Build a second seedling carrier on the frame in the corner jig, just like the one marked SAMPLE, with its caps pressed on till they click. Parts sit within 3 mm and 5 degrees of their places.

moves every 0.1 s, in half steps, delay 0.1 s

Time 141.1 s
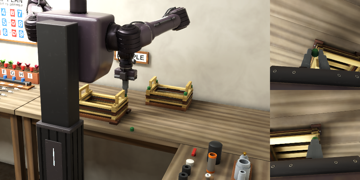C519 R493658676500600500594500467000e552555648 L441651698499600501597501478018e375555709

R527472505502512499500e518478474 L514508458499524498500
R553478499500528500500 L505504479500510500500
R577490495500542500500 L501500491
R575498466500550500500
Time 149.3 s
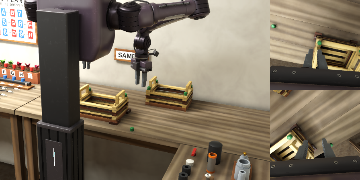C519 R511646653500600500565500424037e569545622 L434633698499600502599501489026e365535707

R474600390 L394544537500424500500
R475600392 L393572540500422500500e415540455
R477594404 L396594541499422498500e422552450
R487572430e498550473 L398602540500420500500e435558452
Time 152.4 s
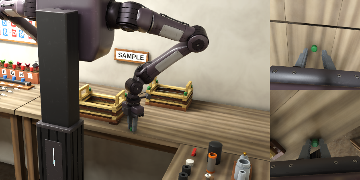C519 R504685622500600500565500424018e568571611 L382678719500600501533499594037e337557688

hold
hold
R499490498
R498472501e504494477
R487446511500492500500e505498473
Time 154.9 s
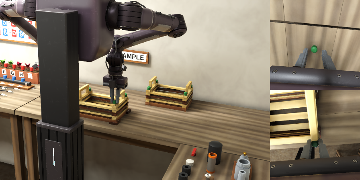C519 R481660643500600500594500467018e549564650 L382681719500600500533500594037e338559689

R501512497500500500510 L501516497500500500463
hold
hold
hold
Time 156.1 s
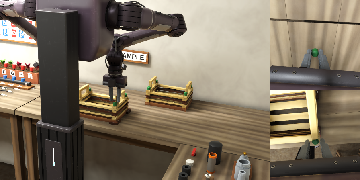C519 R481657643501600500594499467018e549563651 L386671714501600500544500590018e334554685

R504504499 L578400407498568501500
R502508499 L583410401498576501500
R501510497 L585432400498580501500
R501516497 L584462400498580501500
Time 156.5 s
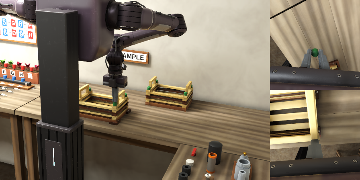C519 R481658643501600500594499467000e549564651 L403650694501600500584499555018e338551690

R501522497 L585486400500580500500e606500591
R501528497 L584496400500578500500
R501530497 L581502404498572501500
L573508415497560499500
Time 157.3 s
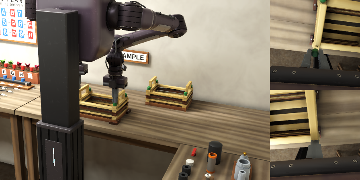C519 R481658643501600500594499467000e549563651 L432652661500600499595500468018e385560712

R512452498500500500540
R536446499500500500540e538448465
R567454503500500500540
R601478507500500500540
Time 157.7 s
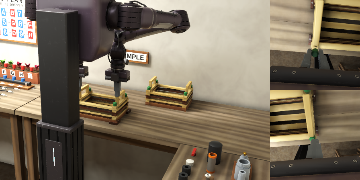C519 R487648644501600500594499467000e558554642 L431652660500600499594499467018e385560712

R619496509500500500540
R621500509500500500540
R603498507500500500536
R570498504
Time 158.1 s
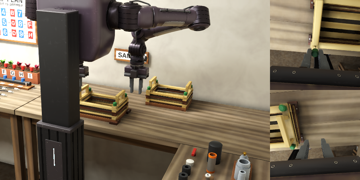C519 R513646646500600500594500467046e572549609 L432652660500600499594500467018e385560712

R538500505
R514500503
R500498500500500500500 L498500501
hold
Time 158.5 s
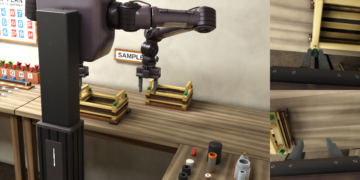C519 R521646647500600500594500467061e572549603 L432652660500600499594500467018e385560712

hold
hold
R497500499
L495500498
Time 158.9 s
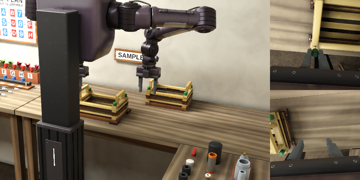C519 R521646647500600500594500467061e572549603 L432652660500600499594500467018e385560712

hold
R497498497
R497498497
hold
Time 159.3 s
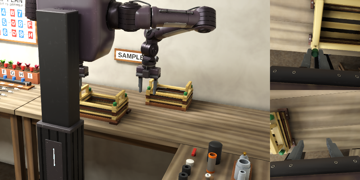C519 R520646647500600500594500467061e572549603 L432652660500600499594500467018e385560712

L497502499
L497514499
L497528499498500501500
L497526499
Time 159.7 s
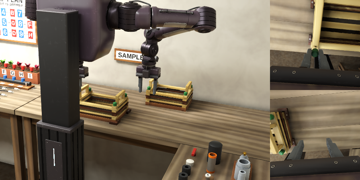C519 R520646647500600500594500467061e572549603 L432655660500600499594500467018e385562711

L497518499
L497514499
L499514498
L499514498
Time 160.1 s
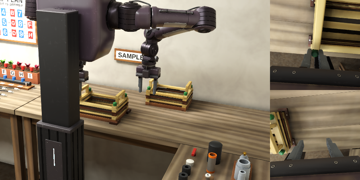C519 R520646647500600500594500467061e572549603 L432659660499600498594500467018e384564711

L497514499500500500510e500502500
L497508499
hold
hold
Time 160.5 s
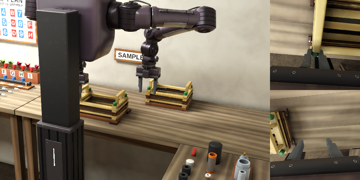C519 R520646647500600500594500467061e572549603 L432662660499600498594500467020e384565711

hold
L497486499502500499500
L497472499502500499472
L499476498
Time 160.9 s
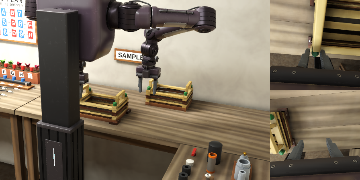C519 R520646647500600500594500467061e572549603 L431659660500600499594500467028e385563711

L499488498
hold
L497502499
L497506499
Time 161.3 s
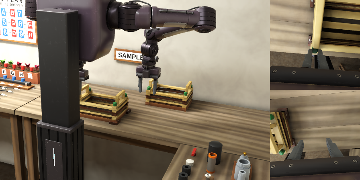C519 R520646647500600500594500467061e572549603 L432657660500600499594500467000e385563711

L497508499
L497512499
L497518499
L497524499
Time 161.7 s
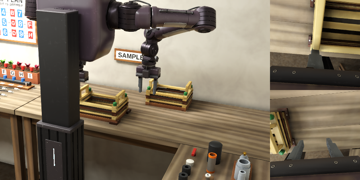C519 R520646647500600500594500467061e572549603 L432659660500600499594500467000e385563711

L497526499
L497528499
L497526499
L497510499
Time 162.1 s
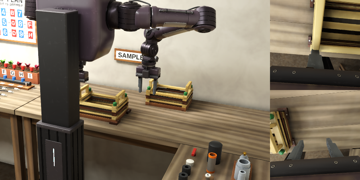C519 R520646646500600500594500467061e572549603 L432659660500600500594500467000e385564711

L497492499
L496472500
L494456500499500498540
L486450514502500499540
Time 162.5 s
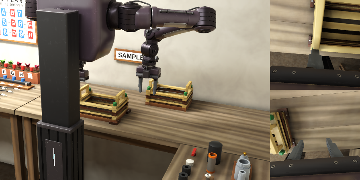C519 R521646647500600500594500467061e572549603 L432655661500600499594500467000e384561712

L475448535502500499540
L457466563500500500540e395450481
L442488586500500500540e368460462
L436498597500500500533e369474446
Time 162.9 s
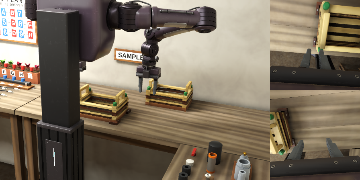C519 R521646647500600500594500467061e572549603 L425646671500600500594500467035e363551707

Re499494509 L434500599e385480438
L439500593
L444498585
L459498562
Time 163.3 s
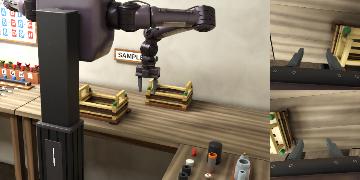C519 R520646647500600500594500467061e572548603 L412646691500600499594499467061e345548697

L474500539
L488500519
hold
hold
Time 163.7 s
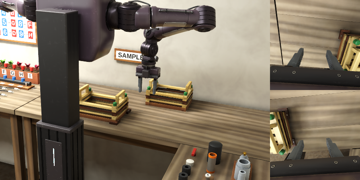C519 R520646647500600500594500467061e572548603 L406646701500600499594500467061e339548691

hold
hold
hold
hold
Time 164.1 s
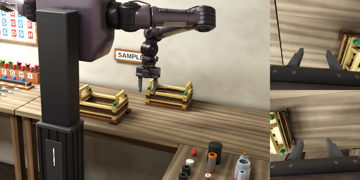C519 R520646647500600500594500467061e572548603 L406646701500600500594500467061e339548691

hold
hold
hold
hold
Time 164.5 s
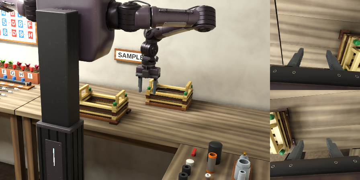C519 R520646647500600500594500467061e572548603 L406646701500600500594500467061e339548691

hold
hold
hold
hold
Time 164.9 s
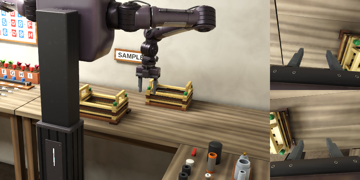C519 R520646647500600500594500467061e572548603 L406646701500600500594500467061e339548691

done
